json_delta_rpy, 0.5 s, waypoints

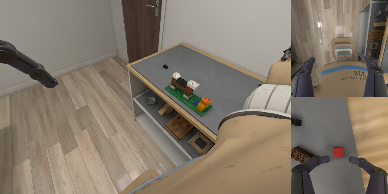R -108 -675 42, 0 0 -100, -95 32 0, 44, tips 0 -30 130, 0 30 131. L 278 51 399, 0 0 -100, 0 -100 0, 126, tips 0 75 146, 0 -74 147. Base. Head -38 48. Camera 85 -52 510, 53 -41 -74, -62 -79 0

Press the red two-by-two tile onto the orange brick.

{"right": {"position": {"x": 1.2, "y": -1.2, "z": -36.3}, "rotation": {"roll": -0.1, "pitch": 0.0, "yaw": 0.0}, "thumb": {"thumb_x": 0.0, "thumb_y": 0.0, "thumb_z": -0.1}, "index": {"index_x": 0.0, "index_y": 0.0, "index_z": 0.4}}, "left": {"position": {"x": -0.2, "y": -0.3, "z": 0.1}}, "base": {"forward": -0.2, "left": 0.2, "turn_left": 0.0}, "head": {"pan": 0.8, "tilt": -0.2}}
